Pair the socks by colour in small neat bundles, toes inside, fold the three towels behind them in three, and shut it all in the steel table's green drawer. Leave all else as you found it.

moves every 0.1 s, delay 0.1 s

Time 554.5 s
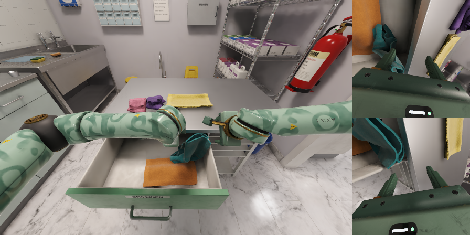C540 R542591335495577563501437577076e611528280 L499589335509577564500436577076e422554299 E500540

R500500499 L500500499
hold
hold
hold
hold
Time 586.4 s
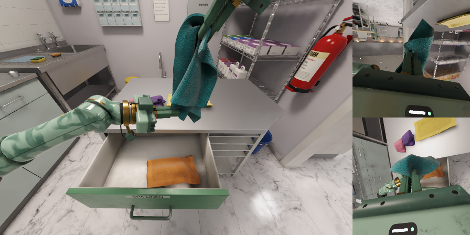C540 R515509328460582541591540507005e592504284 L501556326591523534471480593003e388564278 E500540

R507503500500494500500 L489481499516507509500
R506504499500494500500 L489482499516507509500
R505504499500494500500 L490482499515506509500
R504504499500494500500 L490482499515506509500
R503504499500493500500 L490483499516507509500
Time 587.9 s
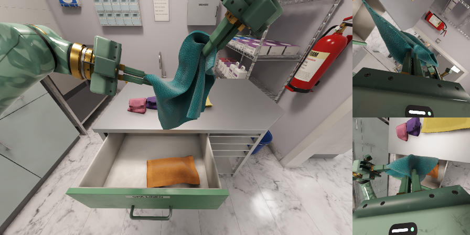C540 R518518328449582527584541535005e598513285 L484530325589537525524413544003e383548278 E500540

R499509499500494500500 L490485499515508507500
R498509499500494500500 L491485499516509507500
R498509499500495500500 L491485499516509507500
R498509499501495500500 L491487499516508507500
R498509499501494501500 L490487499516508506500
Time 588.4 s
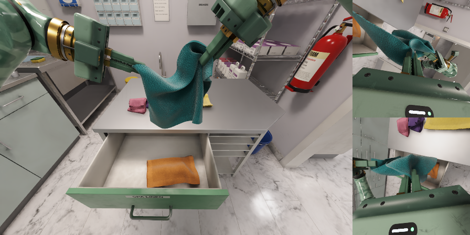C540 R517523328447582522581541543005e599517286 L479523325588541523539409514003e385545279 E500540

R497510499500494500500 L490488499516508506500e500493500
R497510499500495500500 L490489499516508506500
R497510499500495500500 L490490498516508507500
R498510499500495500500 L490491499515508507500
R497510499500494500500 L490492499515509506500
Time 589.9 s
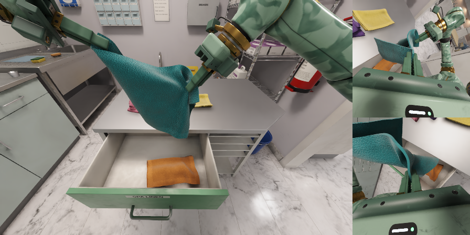C540 R509541326443582506565541564005e597527291 L462511323584550521547453425003e385541280 E500540

R490512497500495500500 L487497498515510505500
R490511497501495501500 L488497497514509505500
R491510497501495501500 L489498498513508505500
R492508497500496500500 L492498498511506504500
R494506498 L494498499508505503500
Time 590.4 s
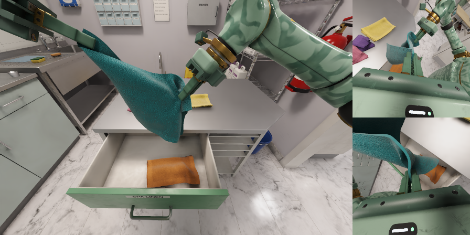C540 R503547325442582501559541570005e594531293 L456510323583552520537477410003e385542280 E500540

R497503499500499500500 L496499499
hold
hold
hold
hold
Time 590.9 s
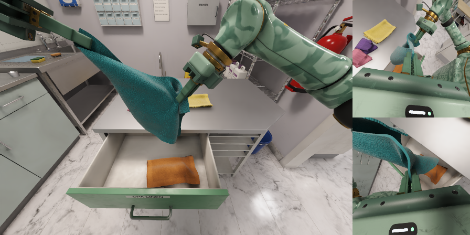C540 R502548325442582500558541570005e592532293 L455510323582553520534482408003e385542280 E500540

R500500499500500499525
hold
hold
hold
R501498499500500500520 L500499499501500500500
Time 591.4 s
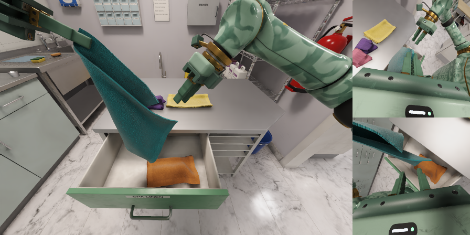C540 R502548325443582500558541570030e592532293 L454510323582553520534482408003e385541280 E500540

R505493499
R509486499
R514481499
R514479499
R509486499
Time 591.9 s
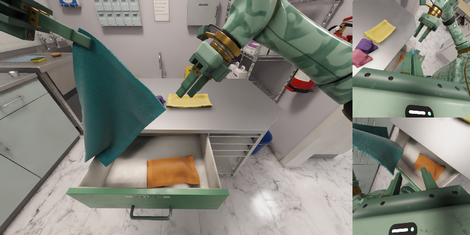C540 R507542325443582500558541570050e594529292 L454510323582553521534483408003e385542280 E500540

hold
hold
hold
hold
hold
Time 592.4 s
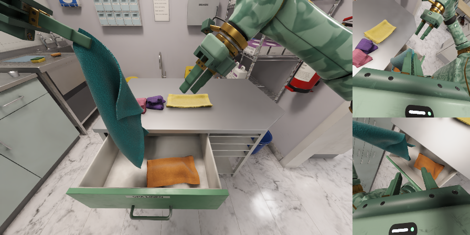C540 R508540325443582500558541570050e595527291 L454510323582553521534483408003e385542280 E500540

hold
hold
hold
hold
hold
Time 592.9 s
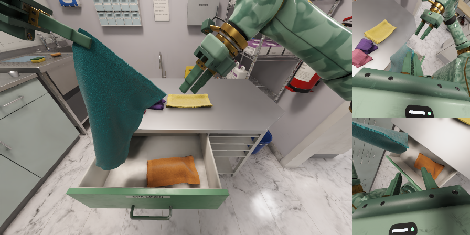C540 R508540325443582500558541570050e595527291 L454510323582553521534483408003e385542280 E500540

hold
hold
hold
hold
hold
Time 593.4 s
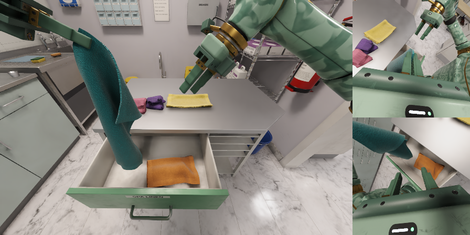C540 R508540325443582500558541570050e595527292 L454510323582553521534483408003e385542280 E500540

hold
hold
R501512497500502497503
R501526494500505494505
R501540491500508491500
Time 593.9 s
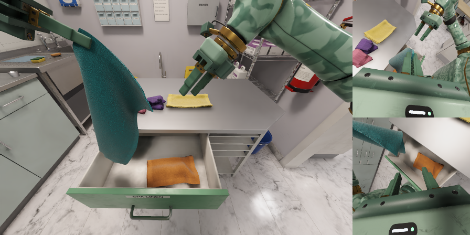C540 R508543324445584501561539569055e595528291 L454510323582553521534483408003e385542280 E500540

R502547490501509489504
R502551490500510487500
R502551490500511487503
R502551490500511487500
R503552491500509487500
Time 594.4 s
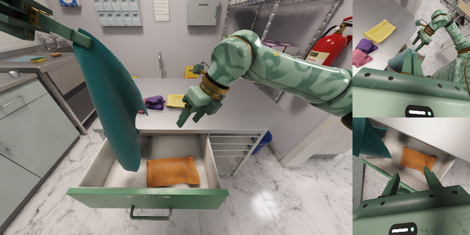C540 R509569320465593509579524557062e596533292 L454510323582553521534483408003e385542280 E500540

R503551492500506489500
R502551492500503491504
R501551493501501492500
R501551494501500492500
R501551494500500492500
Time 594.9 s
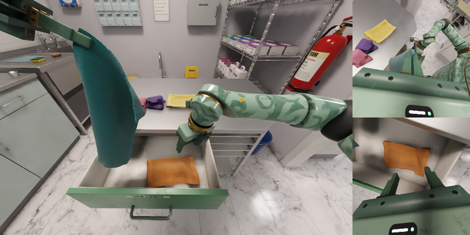C540 R510596316483598512586509550066e591541295 L454510323582553521534483408003e385542280 E500540

R502550495500500493500
R501551497500500495500
R501550499500500497503
R501546499
R501541499
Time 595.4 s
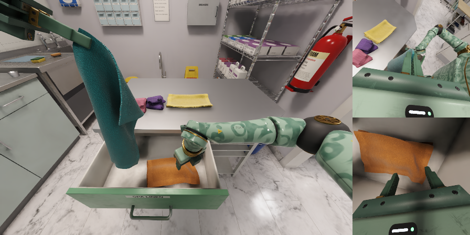C540 R510623314493599511587501550069e585553296 L454510323582553521534483408003e385542280 E500540

R500533499501500500500
R500525500
R500513500
hold
R500500499
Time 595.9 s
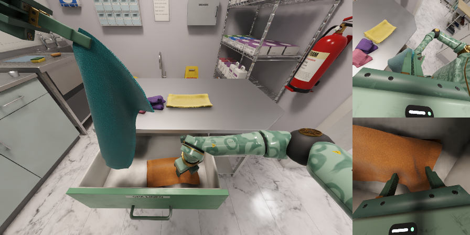C540 R510636314493599512586500550069e583563294 L454510323582553521534483408003e385542280 E500540

hold
hold
R500499500500500500497
hold
hold
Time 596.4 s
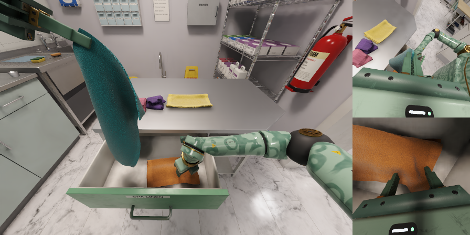C540 R510636314492599512586500550066e583563294 L454510323582553521534483408003e385542280 E500540

hold
hold
hold
R500499499500500500503
hold
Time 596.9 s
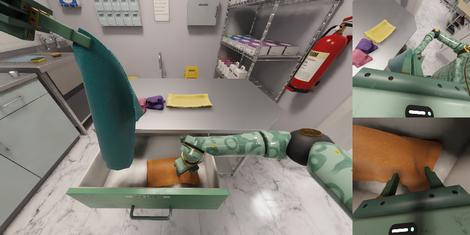C540 R510636314492599512586500550067e583563294 L454510323582553521534483408003e385542280 E500540

R500499500500500500497
hold
hold
R500501499
R500502499
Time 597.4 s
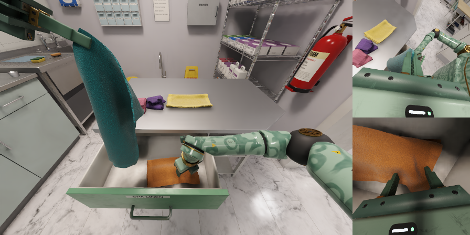C540 R510636314492599512586500550066e583563294 L454510323582553521534483408003e385542280 E500540

R500502500
R500502500500500500503
R500503500
R500503499
R500502500500500500497
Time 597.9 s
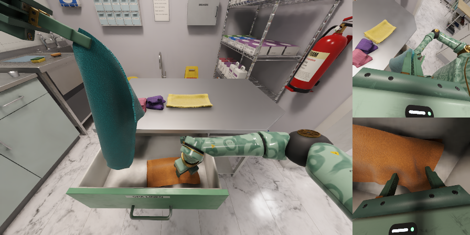C540 R510638315492599512586501550069e583564294 L454510323582553521534483408003e385542280 E500540

R500502500
R500502500
R500502500
R500502500
hold
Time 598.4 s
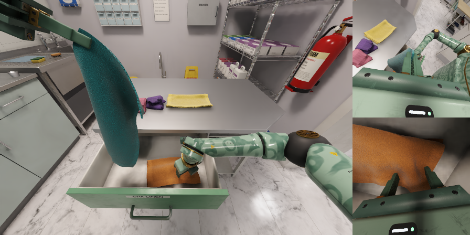C540 R510639315493599512586500550066e583564294 L454510323582553521534483408003e385542280 E500540

R500501500500500500503
hold
R500501500500500500497
hold
hold
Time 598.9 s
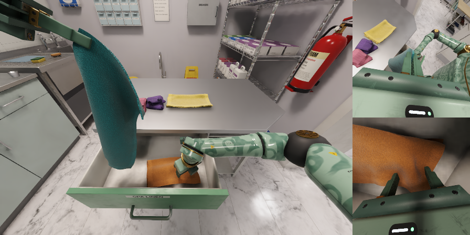C540 R510639315493599512586500550066e583564294 L454510323582553521534483408003e385542280 E500540

hold
hold
hold
R500501500500500500503
hold
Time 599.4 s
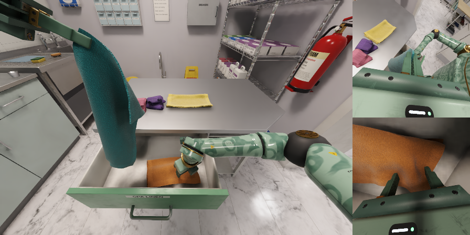C540 R510639315493599512586500550066e582564294 L454510323582553521534483408003e385542280 E500540

hold
R500501500500500500497
hold
hold
hold
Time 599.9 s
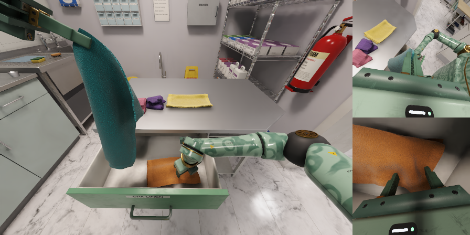C540 R510639315493599512587500550066e582564294 L454510323582553521534483408003e385542280 E500540

hold
hold
R500501499500500501503
hold
hold
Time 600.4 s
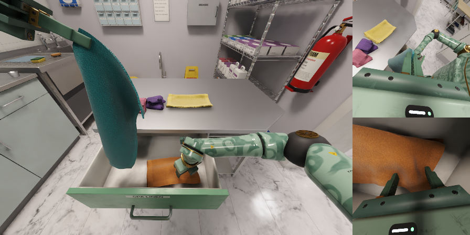C540 R510639315493599512586500550069e583564294 L454510323582553521534483408003e385542280 E500540

R501501500500500500497
hold
hold
hold
hold
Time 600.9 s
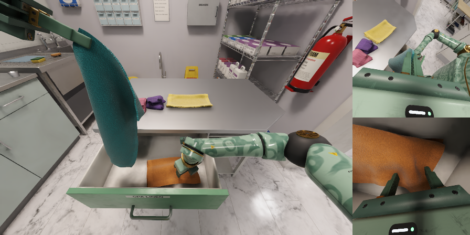C540 R510639315493599512586500550066e583564294 L454510323582553521534483408003e385542280 E500540

hold
R500501500500500500503
hold
hold
hold
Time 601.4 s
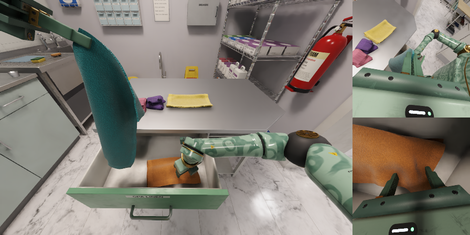C540 R510639315493599512586500550069e583564294 L454510323582553521534483408003e385542280 E500540

hold
hold
hold
hold
hold
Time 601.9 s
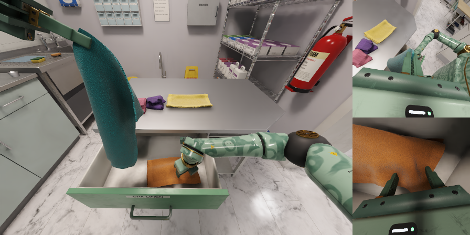C540 R510639315493599512586500550069e583564294 L454510323582553521534483408003e385542280 E500540

hold
hold
hold
hold
hold
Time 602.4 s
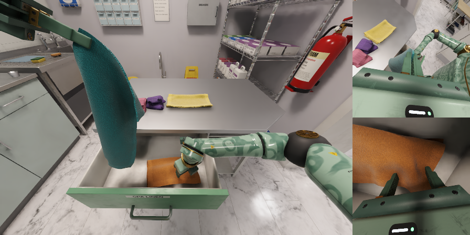C540 R510639315493599512586500550069e583564294 L454510323582553521534483408003e385542280 E500540

hold
hold
hold
hold
hold
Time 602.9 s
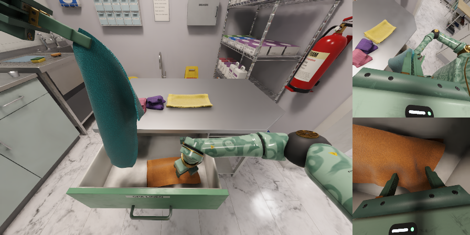C540 R510639315493599512586500550069e583564294 L454510323582553521534483408003e385542280 E500540

hold
hold
hold
hold
hold
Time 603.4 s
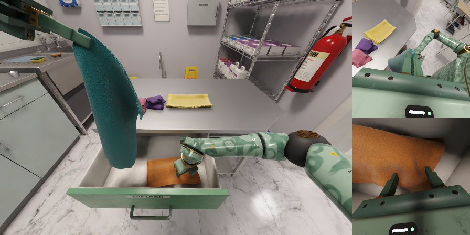C540 R510639315493599512586500550069e583564294 L454510323582553521534483408003e385542280 E500540

R500501500500500500505
hold
hold
hold
R500501500500500500506
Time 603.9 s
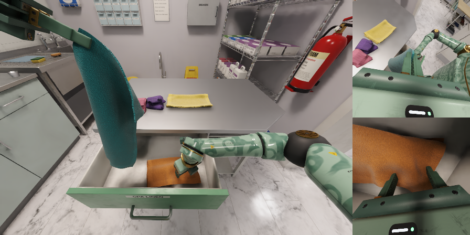C540 R510639315493599512586500550073e582564294 L454510323582553521534483408003e385542280 E500540

hold
R501502500500500500506
hold
R501501500500500500505
hold
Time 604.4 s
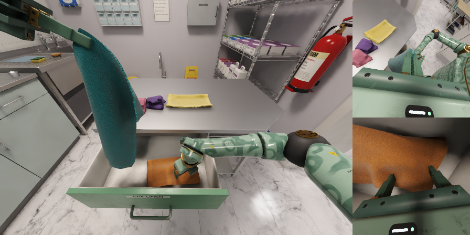C540 R510639315493599512586500550089e582564294 L454510323582553521534483408003e385542280 E500540

R500502500
hold
hold
hold
hold
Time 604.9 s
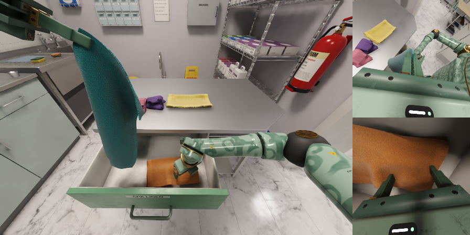C540 R510639315493599512586500550089e582564294 L454510323582553521534483408003e385542280 E500540

hold
hold
R501489499
R502477498
R502464498500499501500
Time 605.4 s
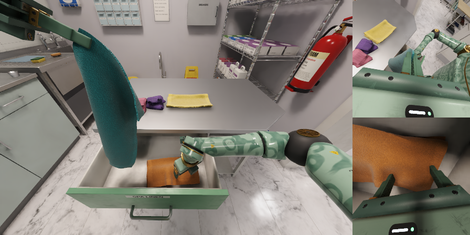C540 R510636315493599512586500550090e583563294 L454510323582553521534483408003e385542280 E500540

R501455499500496500497
R500448500500491500500
R498445501500486500497
R498445501499483500500
R497447501499482500497
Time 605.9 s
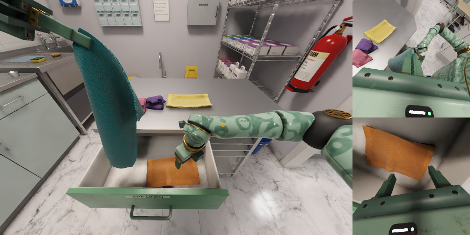C540 R510611315491599511578500563084e586549296 L454510323582553521534483408003e385542280 E500540

R496451501500482500500
R496458501500483500500
R495466501502484503500
R494472500503485507500
R494476500503486510500
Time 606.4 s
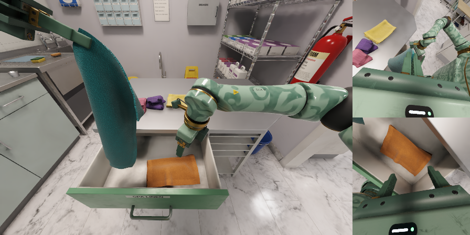C540 R508589315485598509555501584081e587534296 L454510323582553521534483408003e385542280 E500540

R494478501503487511497
R493480501504487512500
R492481500504487512500
R492482499503487512500
R492484499503487511500
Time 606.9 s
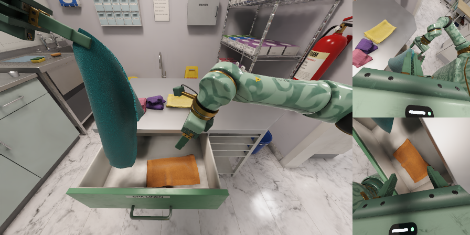C540 R504578316463592509532504595078e594535293 L454510323582553521534483408003e385542280 E500540

R492485500504486511500
R492486500504486512497
R492487499504487512500
R492488498504488512500
R491489498503492514500
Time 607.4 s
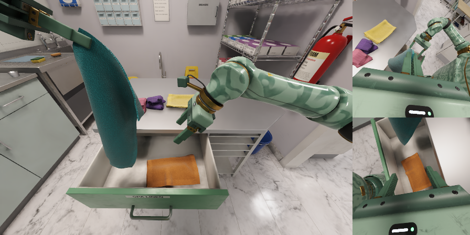C540 R500571316443582503508502600075e598540291 L454510323582553521534483408003e385542280 E500540

R491490499502496516500
R491490500501500517500
R490490500501502517497
R489490499501503518500
R490490499501503518500
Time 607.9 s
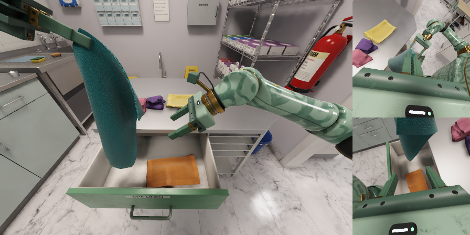C540 R495566316422563503504500600072e602550288 L454510323582553521534483408003e385542280 E500540

R491491499501503517500
R492493499500503515500
R493495499500502512500
R495496499501501509500
R497498499501501506500
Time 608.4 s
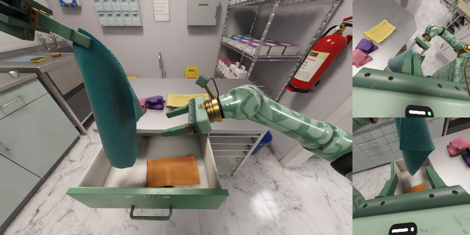C540 R491562316409540508509500600072e604561284 L454510323582553521534483408003e385542280 E500540

hold
hold
hold
R500499500 L501499499500497500500
R500497501 L501499499500494500500
R500495502500501501500 L501499498501491500500
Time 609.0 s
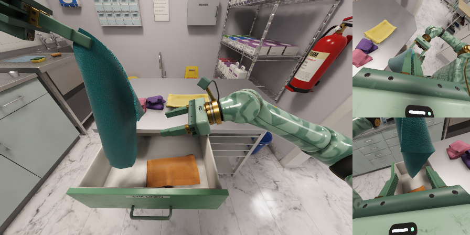C540 R490562316407537509510500600072e605564283 L455510323582553522536482408003e385542280 E500540

R500495503500502501500 L501499498501489500500
R500495503500502501500 L501499498500488500500
R500494503500502501500 L501499498500487500500
R500495503500502502500 L501499498500487500500
R500495503 L500498498500487500500
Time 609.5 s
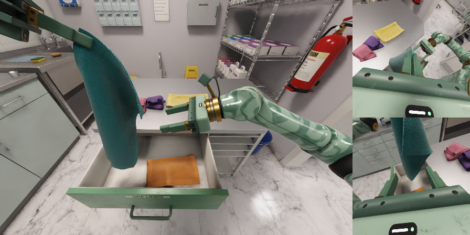C540 R490560317407535511512500599072e604563283 L455510322576553537553483417003e382541277 E500540

R500495503501502501500 L500498498500487500500
R500494503501502501500 L500499498500487500500
R500494503501502502500 L500499498500488500500
R500494503 L501499498500488500500
R500495503500501501500 L501499498500487501500
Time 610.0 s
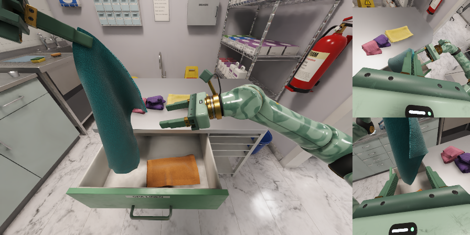C540 R490557319407533515516500599072e604563284 L455509322566552554570482431003e379539274 E500540

R500495503500502501500 L500499498500487501500
R500494502500502502500 L499499498500487500500
R500494502500502502500 L499499498500487500500
R500495503 L500499497500487500500
R500495503501502501500 L500498497500488500500
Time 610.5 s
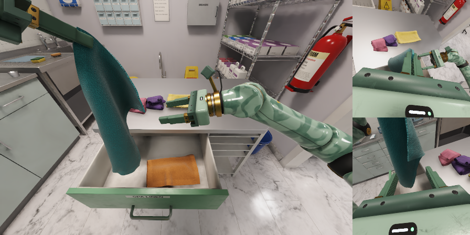C540 R490555321406530517518500598072e604563284 L455509321552553568584482449003e379533273 E500540

R500494503501502501500 L500499497500488500500
R500494503500502501500 L500499497500488500500
R500495503500502501500 L500499497500487501500
R500495503500502502500 L499499497500487501500
R500495502 L499499497500488500500
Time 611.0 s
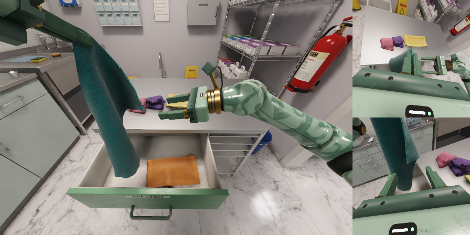C540 R490552323406529521522500598072e604562284 L455509320536553577593482469003e380526273 E500540

R500495502500501501500 L499499497500489500500
R500496502501501501500 L500499498500492500500
R501497502 L500499498500494500500
R500498501500501500500 L500499499500496500500
hold
